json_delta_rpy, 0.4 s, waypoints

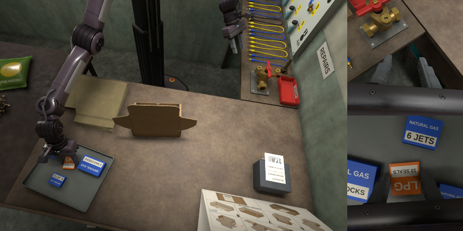R 354 -768 24, 23 -21 -95, -67 -74 0, 49. L 444 151 185, 62 0 -79, 0 -100 0, 44. Base. Camera 798 -597 857, -35 33 -87, 65 76 3

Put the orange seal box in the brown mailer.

{"right": {"position": {"x": -2.7, "y": 24.6, "z": 60.7}, "rotation": {"roll": -0.1, "pitch": -0.1, "yaw": 0.0}, "grip": 0.43}, "base": {"forward": -0.1, "left": -0.1, "turn_left": 0.0}}
